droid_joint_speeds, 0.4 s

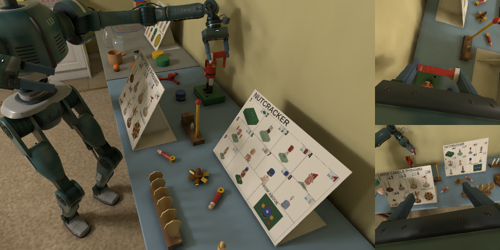R joints 32 34 8 142 -100 92 2, 378 -153 1155, 55 73 -41, 81 -58 6, 110. L joints 85 57 -68 45 -81 82 -52, 598 503 1034, 39 -32 -87, -63 -78 0, 79. Torso joints 397. Base. Camera 1014 -487 1474, -40 68 -62, 86 51 0

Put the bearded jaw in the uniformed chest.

[-0.01, 0.00, 0.01, 0.00, 0.00, 0.00, -0.01, 0.00, -0.13, 0.29, 0.07, -0.10, 0.12, 0.08, -0.37, 0.40, 0.000, 0.000, 0.000, 0.000]
